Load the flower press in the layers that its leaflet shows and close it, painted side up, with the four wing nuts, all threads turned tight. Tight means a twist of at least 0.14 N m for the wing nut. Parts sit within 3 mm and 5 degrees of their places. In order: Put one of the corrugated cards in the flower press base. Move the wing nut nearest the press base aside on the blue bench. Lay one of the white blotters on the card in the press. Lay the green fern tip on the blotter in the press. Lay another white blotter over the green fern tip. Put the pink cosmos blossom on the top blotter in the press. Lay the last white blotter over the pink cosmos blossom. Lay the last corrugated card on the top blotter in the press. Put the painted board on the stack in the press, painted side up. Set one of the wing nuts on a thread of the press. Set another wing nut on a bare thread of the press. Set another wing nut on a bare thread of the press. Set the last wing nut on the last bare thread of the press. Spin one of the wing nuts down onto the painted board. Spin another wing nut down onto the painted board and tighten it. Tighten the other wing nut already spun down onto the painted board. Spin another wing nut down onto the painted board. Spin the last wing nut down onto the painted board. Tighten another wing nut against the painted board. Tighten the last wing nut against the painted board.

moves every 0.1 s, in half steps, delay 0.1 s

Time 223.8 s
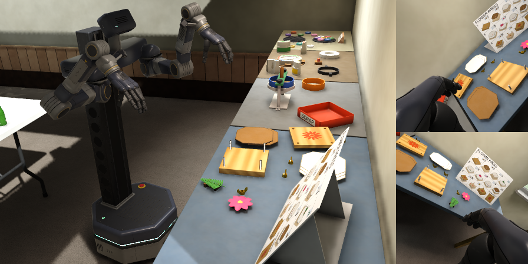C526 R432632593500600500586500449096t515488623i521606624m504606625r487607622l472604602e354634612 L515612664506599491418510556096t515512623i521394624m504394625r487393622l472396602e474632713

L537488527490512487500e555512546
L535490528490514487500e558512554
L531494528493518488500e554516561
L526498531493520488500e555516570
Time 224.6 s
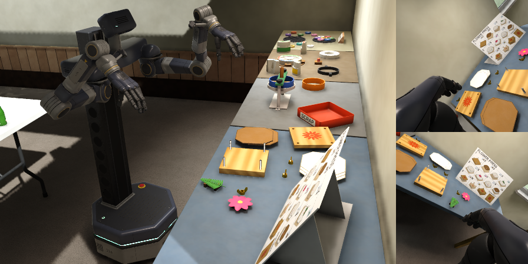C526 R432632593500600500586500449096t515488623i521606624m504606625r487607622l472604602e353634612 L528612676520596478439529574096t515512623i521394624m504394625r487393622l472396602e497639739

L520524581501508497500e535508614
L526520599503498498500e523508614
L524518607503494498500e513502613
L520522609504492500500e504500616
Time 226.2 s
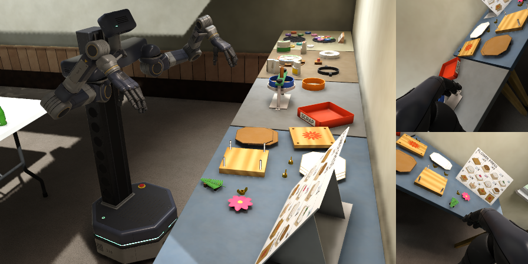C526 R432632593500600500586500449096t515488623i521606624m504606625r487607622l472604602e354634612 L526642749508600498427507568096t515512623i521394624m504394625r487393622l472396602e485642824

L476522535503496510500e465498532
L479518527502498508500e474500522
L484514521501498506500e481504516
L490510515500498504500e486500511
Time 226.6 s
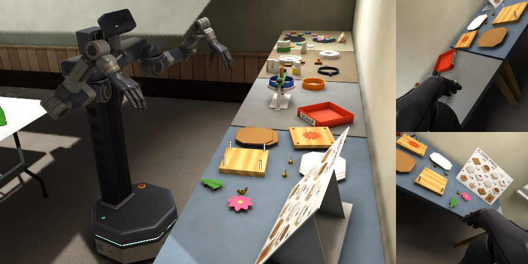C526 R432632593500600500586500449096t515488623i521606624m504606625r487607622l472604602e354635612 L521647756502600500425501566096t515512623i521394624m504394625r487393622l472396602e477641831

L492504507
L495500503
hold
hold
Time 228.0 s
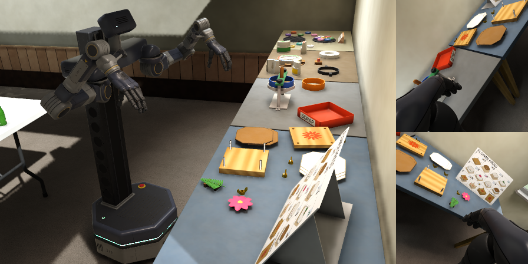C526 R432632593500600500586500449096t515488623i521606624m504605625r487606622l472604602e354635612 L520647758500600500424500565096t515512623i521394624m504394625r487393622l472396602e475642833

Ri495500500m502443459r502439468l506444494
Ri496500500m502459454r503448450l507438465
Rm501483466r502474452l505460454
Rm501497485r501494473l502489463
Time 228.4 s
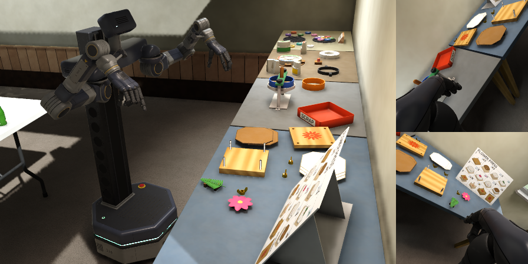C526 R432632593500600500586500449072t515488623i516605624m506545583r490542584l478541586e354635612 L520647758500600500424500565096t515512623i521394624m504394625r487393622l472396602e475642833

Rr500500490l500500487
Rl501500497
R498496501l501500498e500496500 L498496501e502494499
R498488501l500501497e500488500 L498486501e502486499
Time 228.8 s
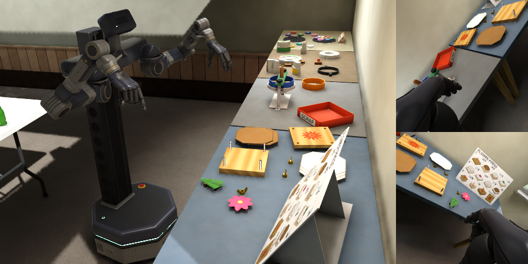C526 R432632593500600500586500449072t515488623i515605624m506544575r490540567l479538562e354635612 L520647758500600500424500565096t515512623i521394624m504394625r487393622l472396602e475642833

R498476501e500478500 L499476503e502476499
R498466501e502468499 L499466503e502466499
R498456501e502458499 L498458501e502458499
R497450502e502452499 L498450501e503452498
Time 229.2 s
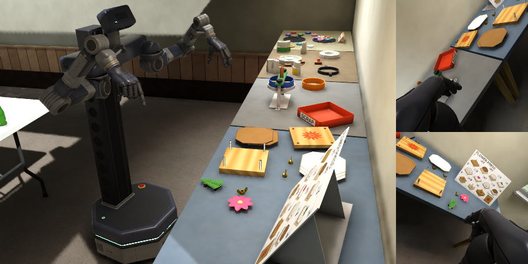C526 R432626593500600500586500449072t515488623i515605624m506544575r490540566l478539560e354630612 L520641758500600500424500565096t515512623i521394624m504394625r487393622l472396602e475637833

R497442502e504446500 L498442501e504446495
R498444501e504448500 L497444502e502448496
R498452501e503454501 L497454502e502454499
R498462501e500462500 L498462501e500460500
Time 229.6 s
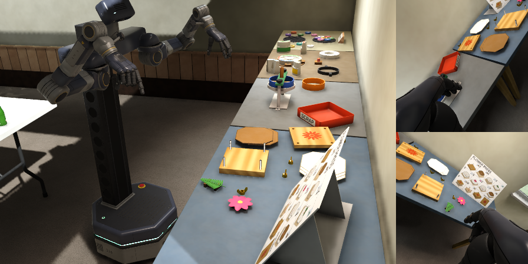C526 R432614593500600500586500449072t515488623i515605624m506544575r490540566l478539560e354619612 L520630758500600500424500565096t515512623i521394624m504394625r487393622l472396602e475626833

R498460501e500462500 L498460501e502460499
R498460501e500462500 L498460501e502460499
R498462504e500462500 L498462501e502462499
R498460504e502462499 L498462501e502462499
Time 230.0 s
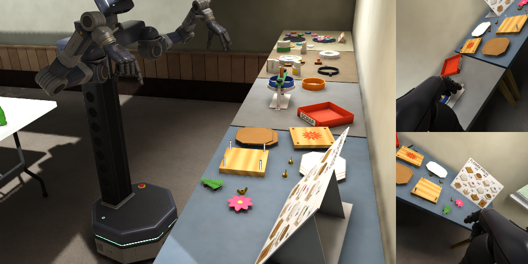C526 R432606593500600500586500449072t515488623i515605624m506544575r490540566l478539560e354610612 L520621758500600500424500565096t515512623i521394624m504394625r487393622l472396602e475617833

R498458501e502458499 L498458501e502458499
R498458501e500458500 L498456501e502456499
R498458501e500460500 L497458502e502458499
R498456501e502458499 L497458502e502458499
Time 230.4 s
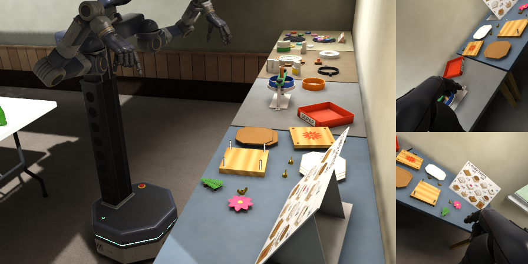C526 R432597593500600500586500449072t515488623i515605624m506544575r490540566l478539560e354601612 L520612758500600500424500565096t515512623i521394624m504394625r487393622l472396602e475608833

R498454501e502456499 L498454501e502454499
R497454502e500456500 L499454503e502454499
R497456502e500456500 L498456501e502456499
R498458501e500458500 L497460502e500458500
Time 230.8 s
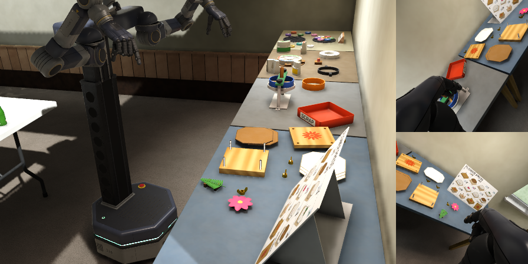C526 R432587593500600500586500449072t515488623i515605624m506544575r490540566l478539560e354591612 L520602758500600500424500565096t515512623i521394624m504394625r487393622l472396602e475598833

R498464501e500464500 L497466502e500462500
R498474501e497472499 L498474501e500470500
R498486501 L498484501
hold
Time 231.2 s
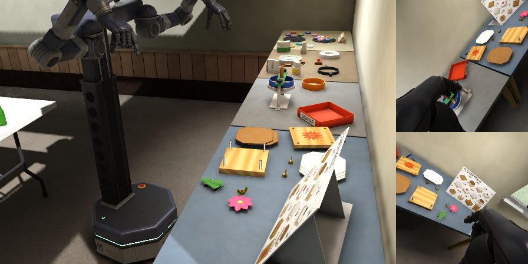C526 R432580593500600500586500449072t515488623i515605624m506544575r490540566l478539560e354583612 L520596758500600500424500565096t515512623i521394624m504394625r487393622l472396602e475590833

hold
hold
hold
hold
Re518516492
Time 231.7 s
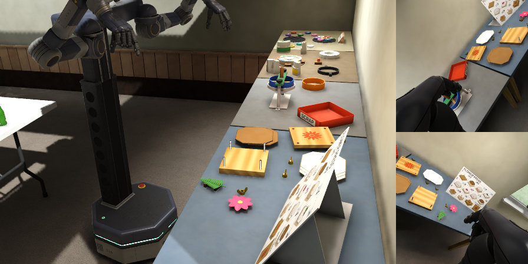C526 R432580593500600500586500449072t515488623i515605624m506544575r490540566l478539560e354583612 L520596758500600500424500565096t515512623i521394624m504394625r487393622l472396602e475590833

Re539532484
Re548536483
Re546532487
Re534524491
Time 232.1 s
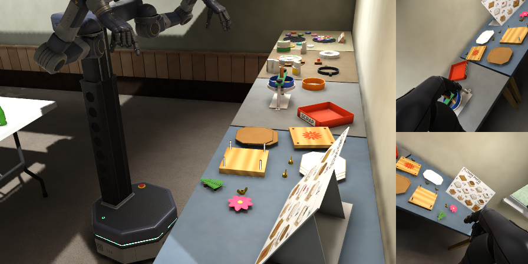C526 R432580593500600500586500449072t515488623i515605624m506544575r490540566l478539560e360588609 L520596758500600500424500565096t515512623i521394624m504394625r487393622l472396602e475590833

hold
hold
hold
hold
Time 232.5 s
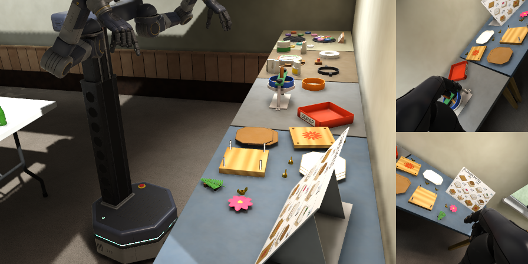C526 R432580593500600500586500449072t515488623i515605624m506544575r490540566l478539560e364591608 L520596758500600500424500565096t515512623i521394624m504394625r487393622l472396602e475590833

hold
B503497500
B510491499
B518484498
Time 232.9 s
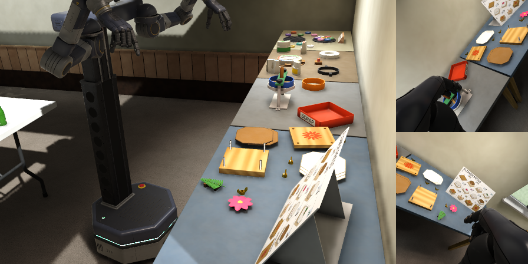C526 R432580593500600500586500449072t515488623i515605624m506544575r490540566l478539560e364591608 L520596758500600500424500565096t515512623i521394624m504394625r487393622l472396602e475590833

B525478497
B531472496
B537467495
B541463495
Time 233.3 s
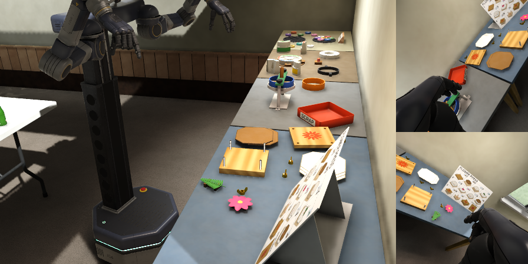C526 R435580580500600500585500448072t515488623i515605624m506544575r490540566l478539560e367591595 L524596744500600500425500566096t515512623i521394624m504394625r487393622l472396602e480590819

B545460494
B548457494
B550455494
B551454494
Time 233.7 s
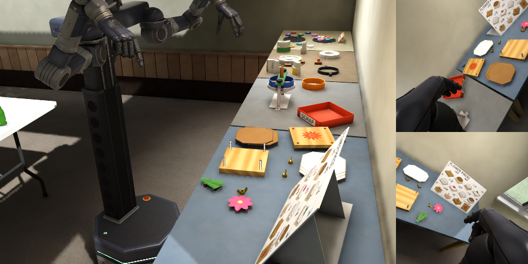C526 R440580554500600500584500446072t515488623i515605624m506544575r490540566l478539560e373591571 L532596716500600500426500567096t515512623i521394624m504394625r487393622l472396602e489590792

B550455494
B548457494
B545460494
B542463495
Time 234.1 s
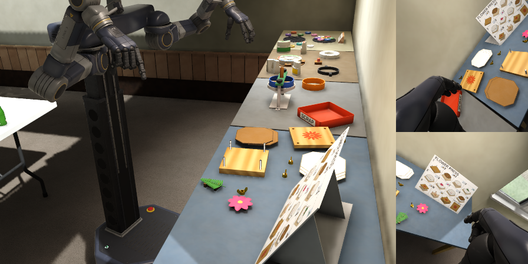C526 R445581524500600500584500445072t515488623i515605624m506544575r490540566l478539560e378591543 L541596685500600500427500569096t515512623i521394624m504394625r487393622l472396602e499590763

B537467496
B531472496
B525478497
B518484498
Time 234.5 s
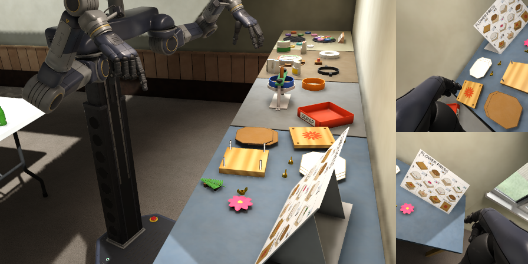C526 R449581502500600500583500444072t515488623i515605624m506544575r490540566l478539560e382591522 L547596661500600500428500570096t515512623i521394624m504394625r487393622l472396602e506590740

B510490499
hold
hold
hold
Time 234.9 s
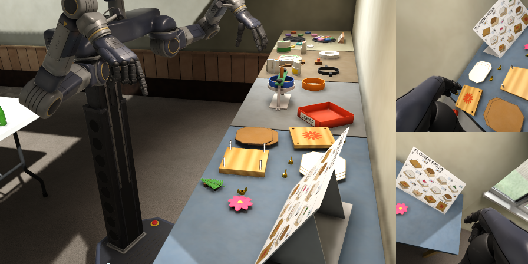C526 R450581495500600500582500443072t515488623i515605624m506544575r490540566l478539560e383591515 L548596654500600500428500570096t515512623i521394624m504394625r487393622l472396602e507590733

hold
hold
hold
hold
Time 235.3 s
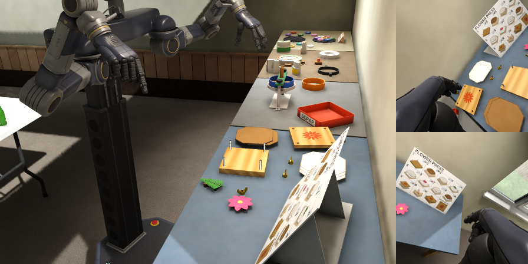C526 R450580496500600500582500443072t515488623i515605624m506544575r490540566l478539560e383591516 L548596655500600500428500570096t515512623i521394624m504394625r487393622l472396602e508590733

hold
hold
hold
R511512524502486503500t500505501i500489501e494496502
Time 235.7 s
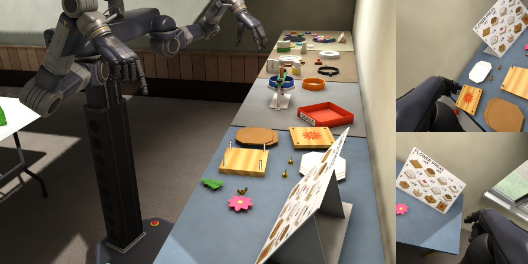C526 R450580496500600500582500443072t515488623i515605624m506544575r490540566l478539560e383591515 L548596655500600500428500570096t515512623i521394624m504394625r487393622l472396602e508590733

R526528545504470507500t500512501i500483501e488492503
R534540564504456509500i500484501e486486505
R538546578503448512500t500513500i500487500e485480506
R543550585505446514500t500513500i500486500e493472504
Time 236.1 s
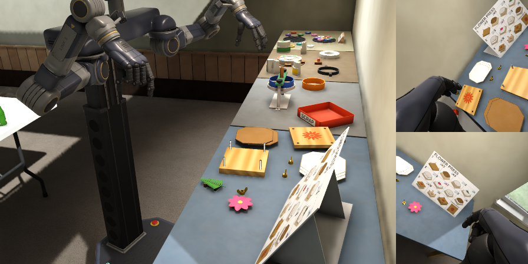C526 R455586504495600502592506461054t515498624i515590625m506544575r490540566l478539560e381590516 L548596655500600500428500570096t515512623i521394624m504394625r487393622l472396602e508590733

R544550586505444514500t500514500i500487500e518478498
R545550588502444513500t500513500i500488500e545502489
R547552587502444513500t500511500i500489500e562516485
R544552586499444513500t500510500i500489500e569514487
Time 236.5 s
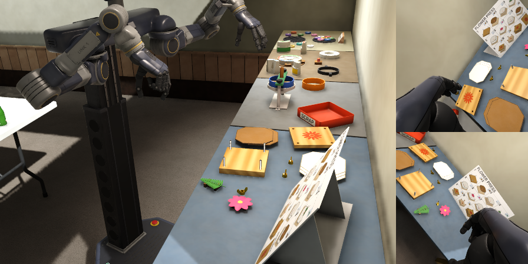C526 R464597522483599499599517501031t515513624i515575625m506544575r490540566l478539560e384586516 L548596655500600500428500570096t515512623i521394624m504394625r487393622l472396602e508590733

R541550586496446512500t500509500i500493500e576510492
R541552588495446513500t500509500i500496500e582508495
R542552587495444513500t500507500e589510500
R541550586493444512500t500508498i501489497m500500499r500500499l501500499e594508506
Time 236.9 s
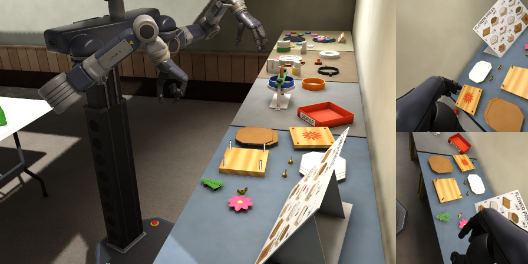C526 R474609540475596488587528540015t515524624i516565625m506544575r490540566l478539560e400589514 L548596655500600500428500570096t515512623i521394624m504394625r487393622l472396602e508590733

R541550586492446510500t500502500i500498500m499500500l501500500e593510512
R540552587491446508500t500506499i500494499m500500499e597506521
R540552587488446508500t502519494i503485494m500500497r500500498l500500498e600508529
R540552587487446506500t500501500i499500500m501500500r500500501l500500501e597508536
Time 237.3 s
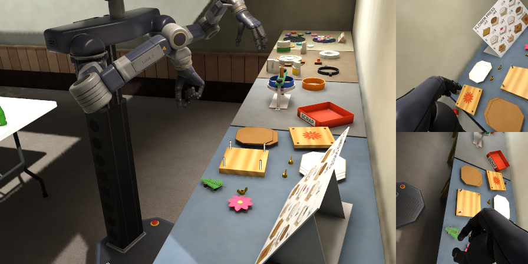C526 R483620559475592471560538570007t515530624i516560625m506544574r490540566l479539559e421590516 L548596655500600500428500570096t515512623i521394624m504394625r487393622l472396602e508590733

R538552588489444505500t501509497i501492497m500500499r500500499l500500499e596506546
R537550586489444505500t499492503i498511503m500500502r500500501l500500501e591504552
R536550585488446503500
R534552583486446500500
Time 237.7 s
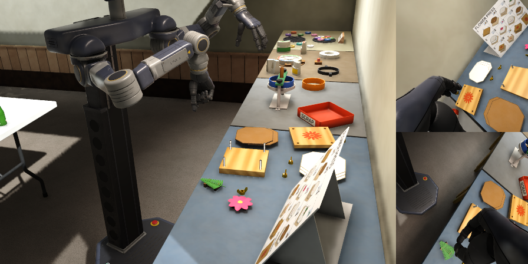C526 R493631577486588454525548584000t516539622i517553623m506544573r490540565l479539559e443591526 L548596655500600500428500570096t515512623i521394624m504394625r487393622l472396602e508590733

R534552583486446500500i499504501
R534552583486444497500e572512577
R534552583488444496500e561508579
R532552582487446495500e555508581
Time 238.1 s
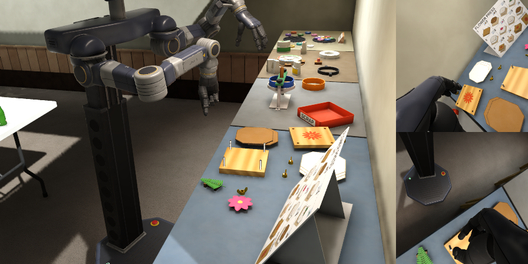C526 R502643595507582443489558581006t515532624i515562625m506544574r490540566l479539559e460594542 L548596655500600500428500570096t515512623i521394624m504394625r487393622l472396602e508590733

R533552581488446493500e546512582
R535550580489444491500e539520582 Le503502498
R534552579489444491500e531530581
R532552580490444490500
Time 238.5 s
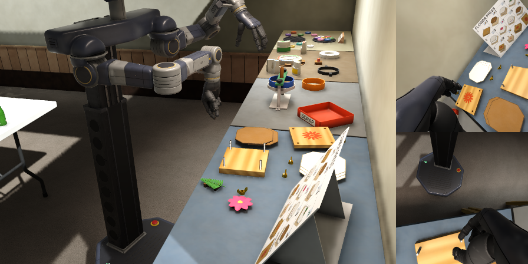C526 R511654613534575443461566564007t515531624i515562625m506544574r490540566l479539559e470596560 L548596655500600500428500570096t515512623i521394624m504394625r487393622l472396602e508590733

R531552578490444490500
R533552577491444487500
R534552576493446486500
R535550573495446486500e504518560
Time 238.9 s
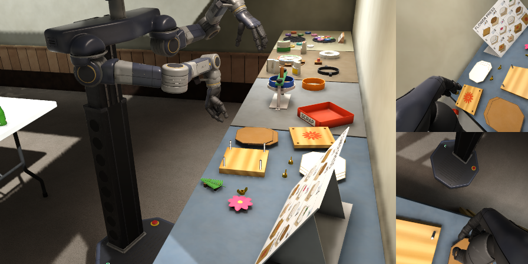C526 R520665631561567458444574538007t515531624i515562625m506544574r490540566l479539559e475602577 L548596655500600500428500570096t515512623i521394624m504394625r487393622l472396602e508590733

R533546567497450488500e500514550
R525534551498462489500
R514522534500474493500
R506510515501486497500
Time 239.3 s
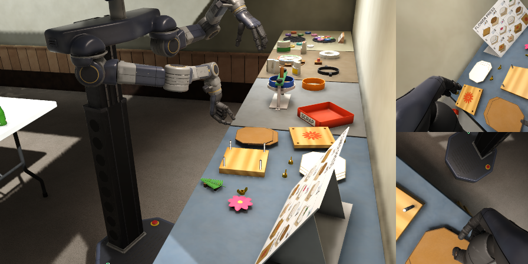C526 R529675646577560480442580515007t515531624i515562625m506544574r490540566l479539559e475606589 L548596655500600500428500570096t515512623i521394624m504394625r487393622l472396602e508590733

hold
hold
hold
hold
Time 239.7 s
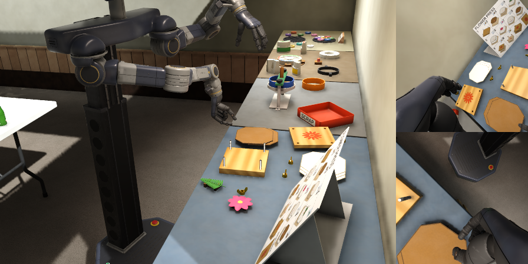C526 R530677648579559485442581511007t515531624i515562625m506544574r490540566l479539559e475607590 L548596655500600500428500570096t515512623i521394624m504394625r487393622l472396602e508590733

hold
R494498499
R494496499
hold
hold
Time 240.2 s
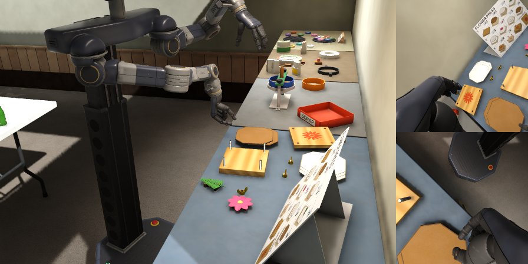C526 R529676648579559485442581511007t515531624i515562625m506544574r490540566l479539559e475607590 L548596655500600500428500570096t515512623i521394624m504394625r487393622l472396602e508590733

hold
R498518497499500496500
R501540494499500491500
R504556495498500489500
R504560495499500491500
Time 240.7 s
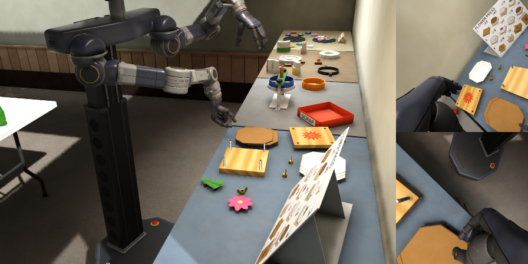C526 R530680648581557484444582511007t515531624i515562625m506544574r490540566l479539559e474609590 L548596655500600500428500570096t515512623i521394624m504394625r487393622l472396602e508590733

R501548497500500493500
R499532498
R497514499
Re501496504
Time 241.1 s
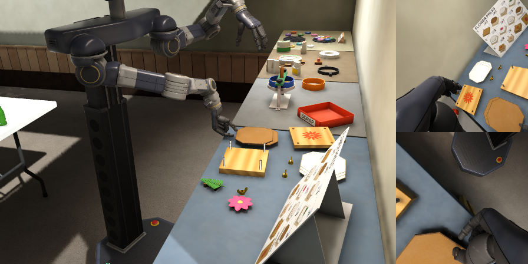C526 R531691647583553484448585510007t515531624i515562625m506544574r490540566l479539559e473615592 L548596655500600500428500570096t515512623i521394624m504394625r487393622l472396602e508590733

hold
R497498499
hold
hold
R497500499
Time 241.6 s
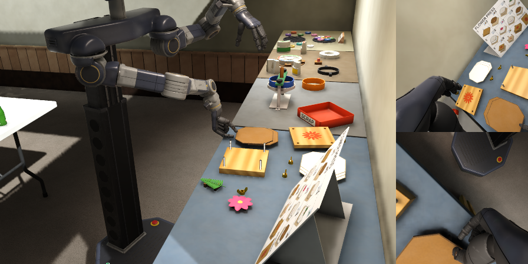C526 R531691647583553484448585510007t515531624i515562625m506544574r490540566l479539559e473614592 L548596655500600500428500570096t515512623i521394624m504394625r487393622l472396602e508590733

R499504498498500501500
R499508498
R497510499
R496508501
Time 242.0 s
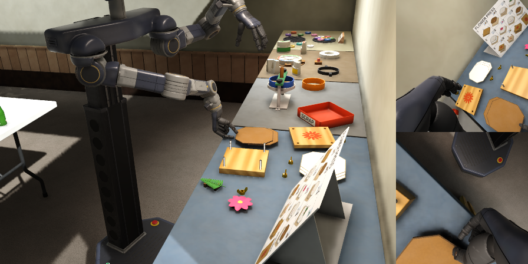C526 R531693647583553483448585510007t515531624i515562625m506544574r490540566l479539559e473615593 L548596655500600500428500570096t515512623i521394624m504394625r487393622l472396602e508590733

R497508499
R497510499
R499498498
Ri499505502
